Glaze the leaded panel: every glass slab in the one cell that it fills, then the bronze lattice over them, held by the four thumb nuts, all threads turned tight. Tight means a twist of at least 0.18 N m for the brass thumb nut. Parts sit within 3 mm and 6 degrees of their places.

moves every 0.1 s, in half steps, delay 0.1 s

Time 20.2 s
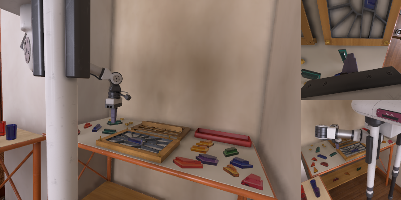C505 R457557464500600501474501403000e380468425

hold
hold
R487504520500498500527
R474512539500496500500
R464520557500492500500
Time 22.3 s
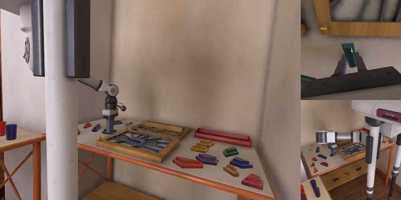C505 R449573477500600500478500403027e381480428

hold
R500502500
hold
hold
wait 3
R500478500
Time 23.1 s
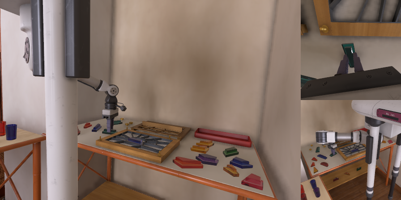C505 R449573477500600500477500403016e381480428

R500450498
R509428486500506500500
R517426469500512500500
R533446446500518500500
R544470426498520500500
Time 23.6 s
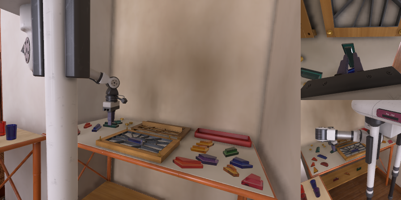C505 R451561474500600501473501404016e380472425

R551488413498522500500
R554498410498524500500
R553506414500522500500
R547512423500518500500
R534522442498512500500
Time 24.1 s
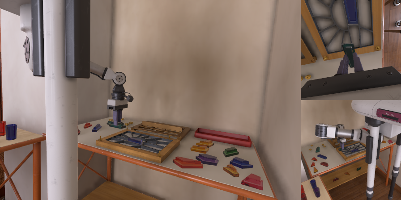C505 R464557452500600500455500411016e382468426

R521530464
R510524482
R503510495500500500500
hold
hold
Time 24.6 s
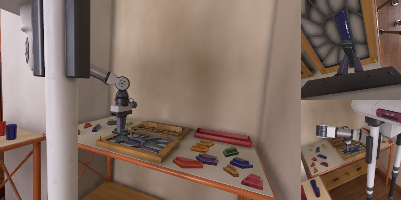C505 R469563443500600499450500413016e386470430

R501510502
R501522502
R501528502502500500500
R500524502
R500522500
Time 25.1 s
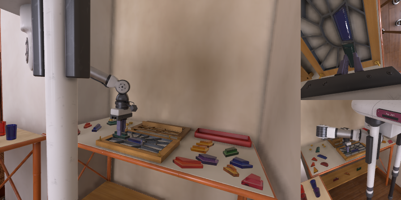C505 R470567444500600500450500413016e387472431

R500520500
R500512500
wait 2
R500502500500500500510
R500502500500500500508
hold
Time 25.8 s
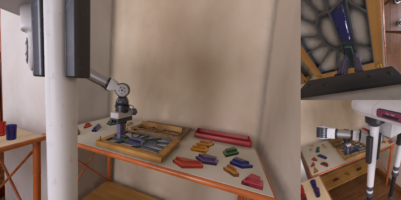C505 R470570444500600500450500413016e387475431

hold
hold
hold
hold
hold
R498478500
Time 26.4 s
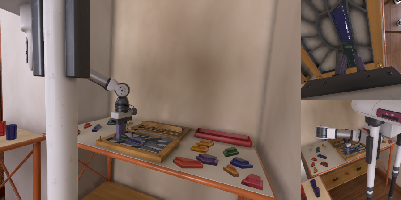C505 R470570444500600500450500413024e387475431

R492456506500502500500
R475450529500512500500
R457464554500524500503
R440480570500536500500e462496471
R435494575500546500500
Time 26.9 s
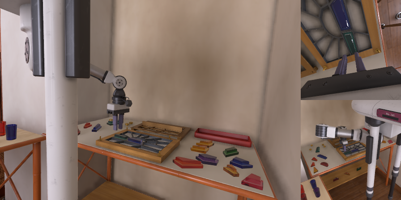C505 R463561451500600500440501420024e383469427

R433500577500552502500
R435500577500552502500
R435500577500552500500
R432500579500554500500
R432500579500554500500
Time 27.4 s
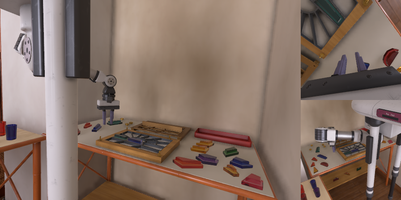C505 R445561472501600500411500455027e376471422

R435500577500552500500
R438502574501546502500
R441506568501538502500
R455518553502524500500
R469524536500512500500
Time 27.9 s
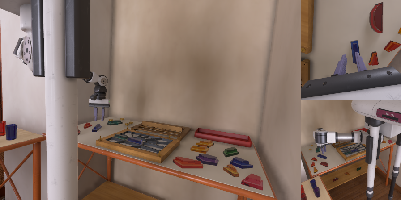C505 R429562491500600500400500494027e375476422

R483518519
hold
hold
hold
R501514502
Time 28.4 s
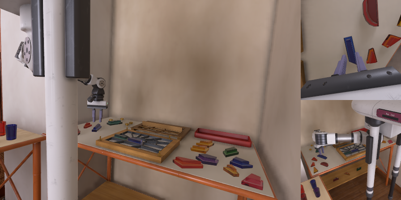C505 R426565494500600499400500497027e376479423

R501526504
R501532502
R502528500
R502526500
R500522502
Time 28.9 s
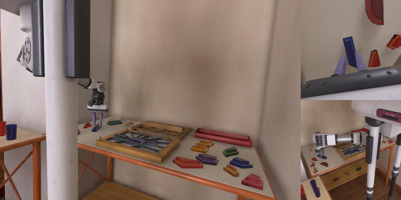C505 R426571495500600499400500497027e376482424

R500514500
hold
R500502498500498500473
hold
R500502500500500500500
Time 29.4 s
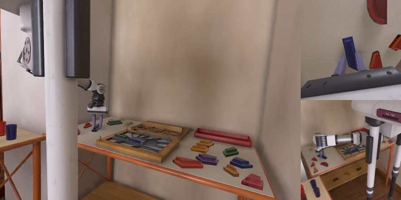C505 R426574495500600500400500496027e377484425

hold
hold
hold
hold
hold
R500476500
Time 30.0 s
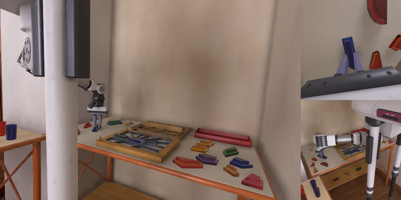C505 R426574495500600500400500496017e377484425

R503448497
R513424487500496500500
R527422471500492500500
R544444451500484500500
R561472432500474500500
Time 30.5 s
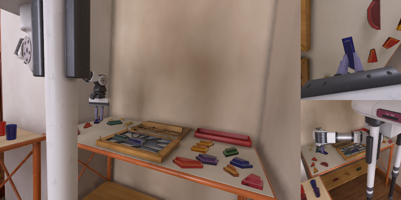C505 R430559491500600500400500492017e375476423

R572492422500468500500
R574498421500468500500
R574500421498468500500
R574498421498466500500
R574500419500466498500
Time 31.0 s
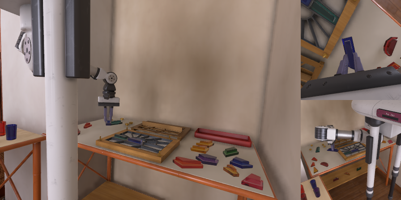C505 R449557470499600500407499464017e377469422

R576500419500466498500
R574500421498466500500
R574498421498466500500
R574498421500466500500
R574498421500466498500
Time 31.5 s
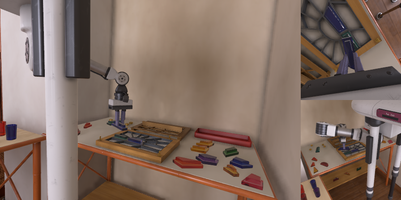C505 R468557449500600500422500438017e385466428

R574500421500466498500
R574500419498466500500
R574500419498466500500e576510536
R574500421500468498500e576514534
R571504424500474498500
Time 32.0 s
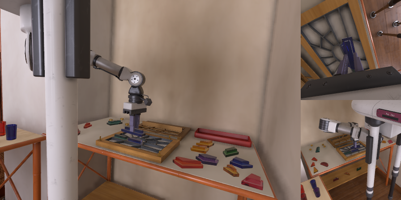C505 R488557428500600500444500417017e401466437

R564510429500482500500
R547522447500490500500
R531530466
R516522485
hold
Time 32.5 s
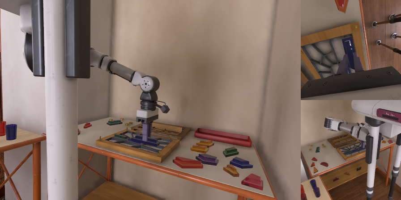C505 R501562414500600500454500411017e421471444

hold
hold
hold
R500510502499500504500
R500518502499500506500
R500522502
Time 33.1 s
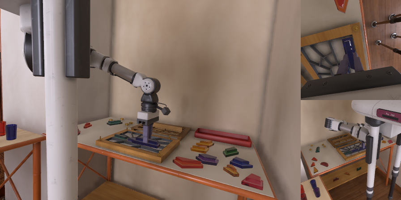C505 R501564414499600499454499411017e422472444

R500520502500500502500
R500518500
R500518500
R500518500
R500516500
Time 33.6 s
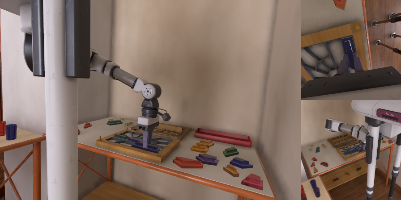C505 R501569414497600499454498411017e424475445

R500510500
hold
hold
R500488500
R500472500
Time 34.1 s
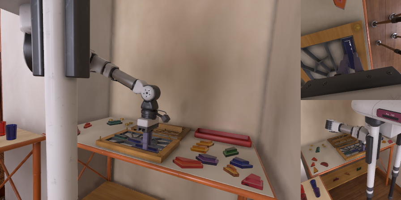C505 R501570414498600499454498411017e424476445

R500460500
R500462500
R500476500
hold
hold
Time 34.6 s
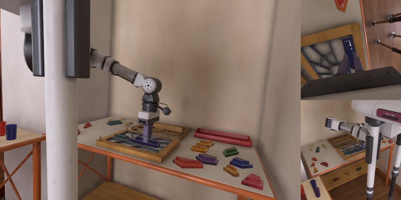C505 R501563414497600499454498411017e423472445

hold
R500512500
R500524500
R500528500
R500524502
R500522500
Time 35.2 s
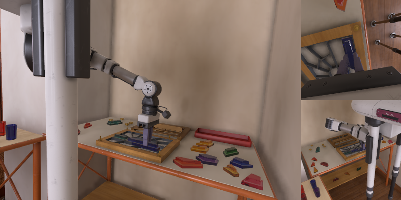C505 R501567414497600499454498411017e424474445

R500522500
R500514500500502500500
R500506500
hold
hold
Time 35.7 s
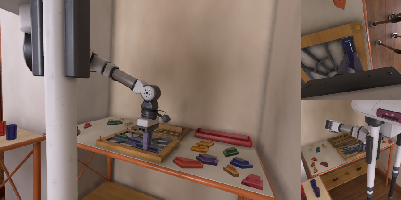C505 R502570414498600499454498411017e424476445

R500488500
R500472500
R500460500
R500462500
R500476500
hold
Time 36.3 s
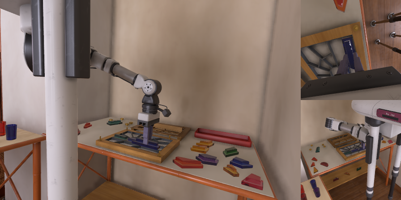C505 R502564414497600499453498412017e424472445

hold
hold
R500512502
R498524501
R498528500
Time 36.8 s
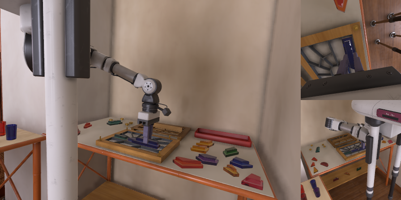C505 R501564414497600499453498412017e423472445

R498524500
R500522500
R500522500
R500514500
hold
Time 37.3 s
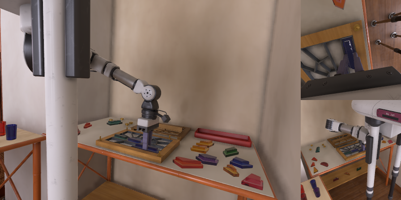C505 R501570414498600499453498412017e425476445

R498506500501500504500
hold
hold
R498506500499500504510
R498506500499500504507
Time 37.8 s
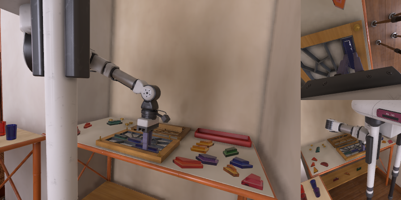C505 R501570414498600499453498412017e424476445

hold
hold
hold
hold
hold
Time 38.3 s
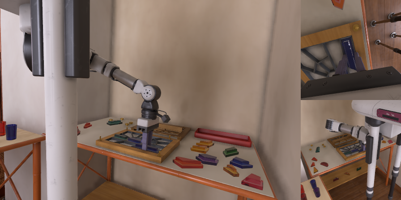C505 R501570414497600498453497412023e425476445

R501506504502500500500
hold
hold
R501484502
R506462499
R527452482500498500500
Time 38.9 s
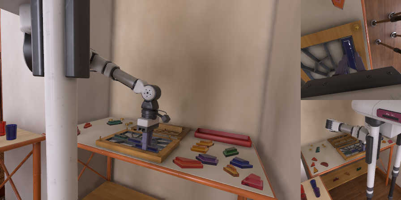C505 R501569414497600499453498412024e425475445

R551458467500496500519
R570476455500492498500
R580492449500492498500
R582498447500492498500
R582500447501492496500
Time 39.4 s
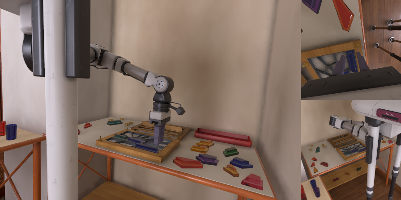C505 R515561406498600499457498410042e440473446

R580504449501492496500
R573508453501492496500
R556516464
R536522476
R517518488
